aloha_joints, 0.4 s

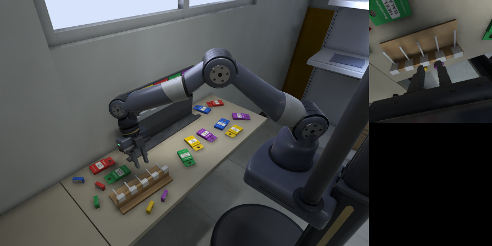R joints -42 65 45 13 85 42, 450 418 122, -34 1 -94, -6 -100 1, 28. Torso joints 541. Base. Camera -53 747 737, 54 -60 -59, -73 -68 2
[-0.729, 1.132, 0.789, 0.232, 1.476, 0.736, 0.25, 0.541, 0.000, 0.000, 0.000]

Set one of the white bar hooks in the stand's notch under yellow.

[-0.747, 1.219, 0.716, 0.244, 1.439, 0.764, 0.25, 0.541, 0.000, 0.000, 0.000]
